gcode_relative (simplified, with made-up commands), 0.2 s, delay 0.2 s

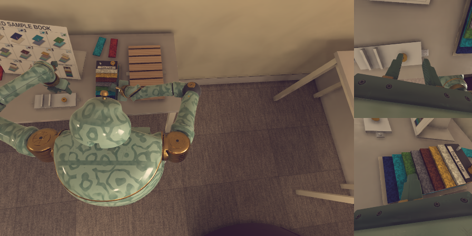R 427 108 43, 33 75 -57, 91 -8 41, 0. L 385 335 90, 0 -1 -100, -22 -97 1, 44. Base. Camera -27 -168 1102, 26 -10 -96, 0 -100 10

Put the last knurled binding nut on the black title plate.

T2 G91 G1 X-5.4 Y6.4 Z-13.0 A-0.1 B0.0 C1.7 S43.7
